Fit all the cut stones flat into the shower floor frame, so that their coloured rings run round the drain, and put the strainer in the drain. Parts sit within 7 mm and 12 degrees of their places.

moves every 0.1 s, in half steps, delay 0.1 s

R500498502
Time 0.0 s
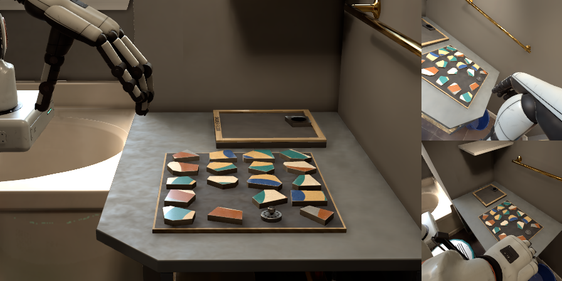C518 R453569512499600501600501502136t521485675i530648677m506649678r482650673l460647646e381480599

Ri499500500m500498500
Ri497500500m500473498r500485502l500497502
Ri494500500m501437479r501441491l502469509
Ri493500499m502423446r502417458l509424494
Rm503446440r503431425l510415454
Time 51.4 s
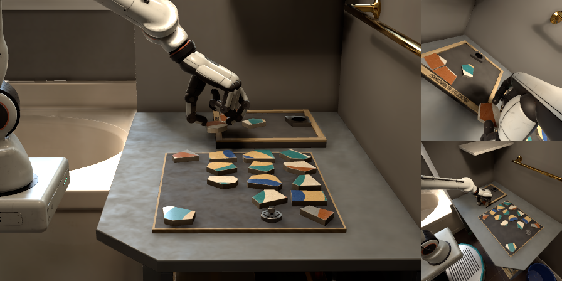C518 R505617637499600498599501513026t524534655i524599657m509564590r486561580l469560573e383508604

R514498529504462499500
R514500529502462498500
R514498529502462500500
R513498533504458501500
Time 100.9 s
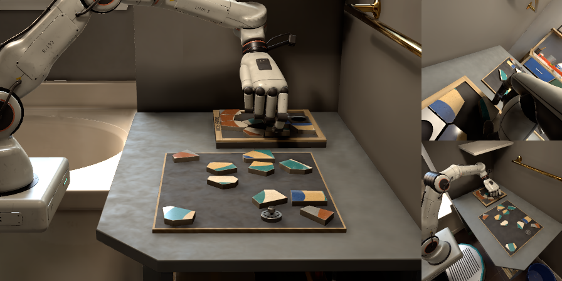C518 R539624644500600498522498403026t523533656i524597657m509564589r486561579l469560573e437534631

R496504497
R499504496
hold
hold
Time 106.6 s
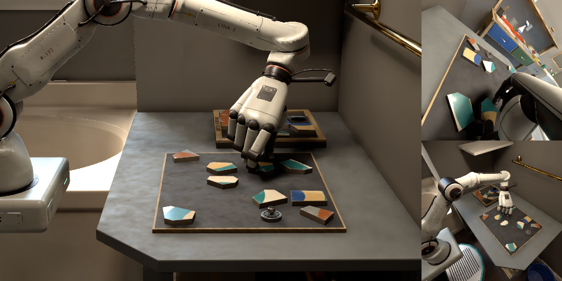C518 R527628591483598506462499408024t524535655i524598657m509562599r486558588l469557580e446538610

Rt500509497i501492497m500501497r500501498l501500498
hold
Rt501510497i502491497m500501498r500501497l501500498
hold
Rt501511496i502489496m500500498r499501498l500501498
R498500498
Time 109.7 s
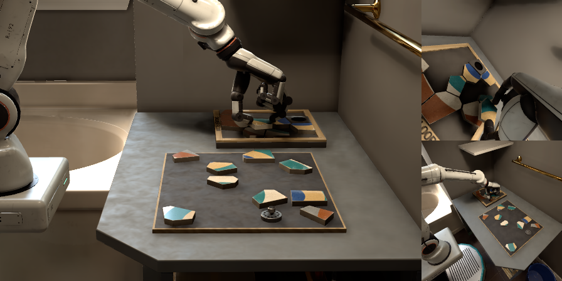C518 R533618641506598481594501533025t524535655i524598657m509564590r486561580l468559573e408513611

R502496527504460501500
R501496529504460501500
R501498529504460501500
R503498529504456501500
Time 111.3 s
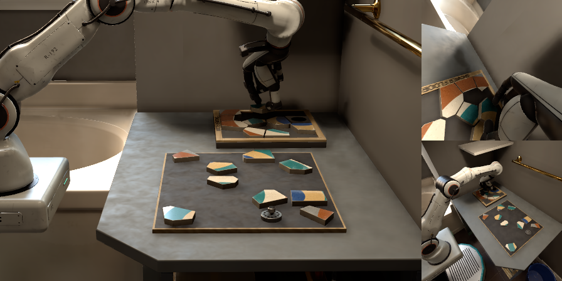C518 R538618679516598509450500586025t524535655i524598657m509564590r486561580l468559573e451546622

R500516512500480502500
R499508504502492502500
R498500500
hold
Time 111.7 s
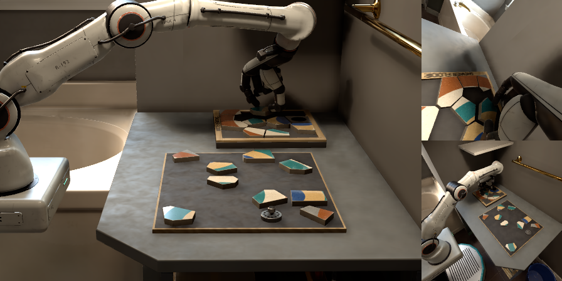C518 R538621682513599511438499579025t524535655i524598657m509564590r486561580l468559573e455553624

hold
R498502498
R498508498
R498512498
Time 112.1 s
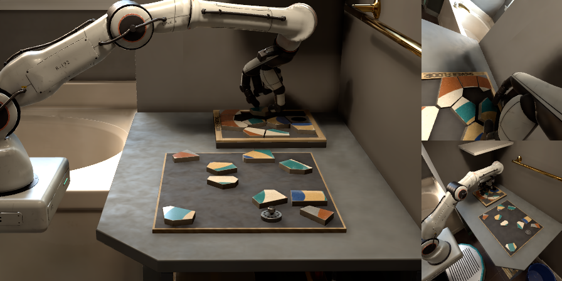C518 R538621682513599511438499579025t524535655i524598657m509564590r486561580l468559573e455553624

R498512498500498500500
R498510498
R498508498
hold
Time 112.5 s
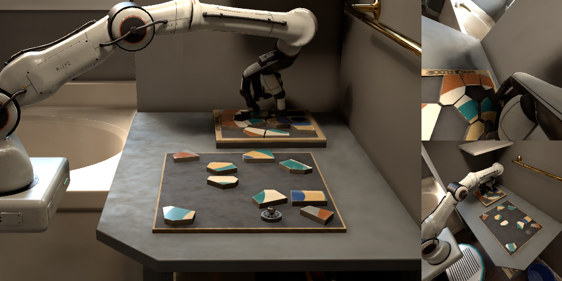C518 R538624682513599511438499578025t524535655i524598657m509564590r486561580l468559573e455554624

hold
hold
Rt500507498i501492498
Rt500500501i500499500
Rt500499500i500501500
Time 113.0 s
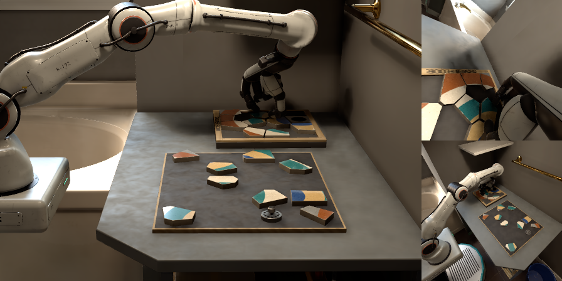C518 R538625682513599511438499578025t523535655i523598657m509564590r486561580l468559573e455554624

Rt500498500i500502500
Rt500497500i500503500
Rt500498499m500499506r500499502l501498503
Ri500501499m500499508r501495505
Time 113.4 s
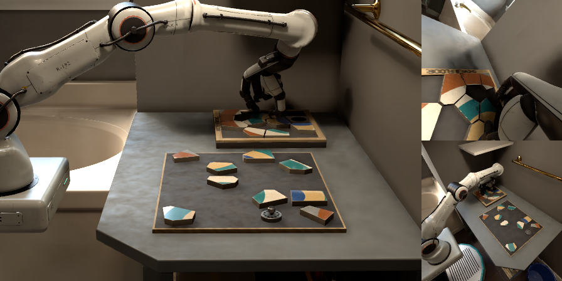C518 R538625682513599511438499578028t523533656i523600657m509564590r486561580l468559573e455554624

Rm500500508r500497509l501497508
Rm500500508r500499506l500499505
Rm500499507r500499505l501499503
Rm500499505r500500503l501500502
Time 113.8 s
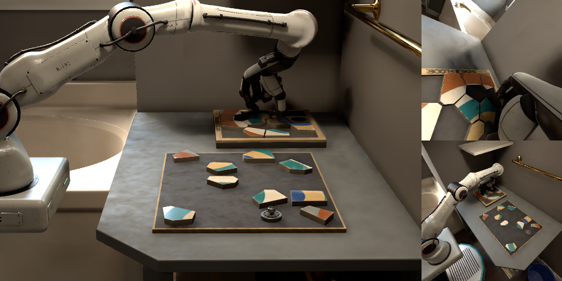C518 R538625682513599511438499578028t524532655i524601656m509563601r486557589l469556580e455554624

Rm500499503r500500503l501500502
Rr500500503l500500502
R498488498t501507500i501495500r500500503l500499503
R498472498
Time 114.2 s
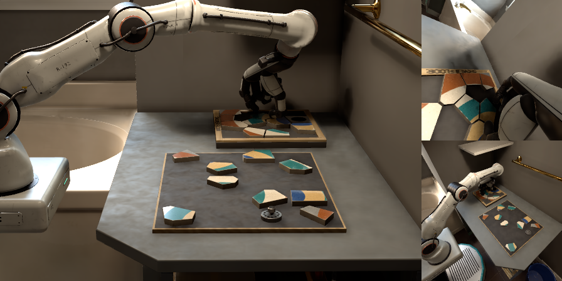C518 R538625682512599511438499578027t524532655i524601656m509562605r486556593l469556582e455554624

R498462489500504500500i500495500
R498464475500508500500t500503500i500496500
R502476450500514500500
R505488420500520500500t500500499i501497499m500500499r500500499
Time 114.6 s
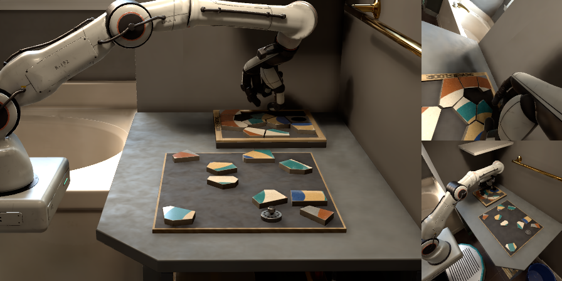C518 R538618678513599510441499581017t524540655i524594656m509562605r486557594l469555584e453549621

R507496396500526502500t500499500i500499500m499500500r500501500
R507496382500532502500t500500499i500498499r500500499
R508496376498534502500t500505498i500494498m500500496r500501496l501501497
R506496375497534504500t500501500i500500501m500500501r499500500l501500500
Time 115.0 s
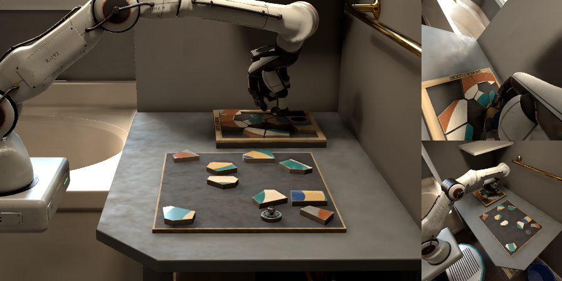C518 R540617655514599507459499591015t524540654i525592656m508561605r486557593l469555584e447538609

R508498374497534506500i500502501r500500501
R510498376497532506500m500501503l500500502
R510498376497532506500t500499501r500500501
R508498376497534506500
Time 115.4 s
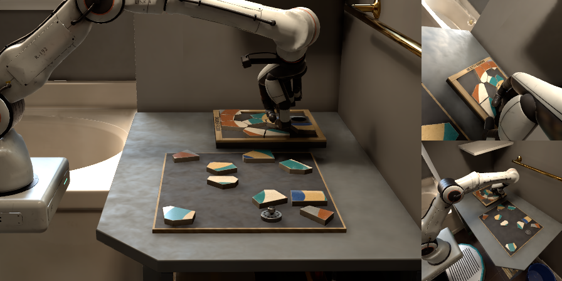C518 R542617628511599503484499599015t524541654i525593656m509562606r486557593l470555584e444535598

R508498374499534506500
R510498376499532506500
R510498374499534506500
R508498376499534504500
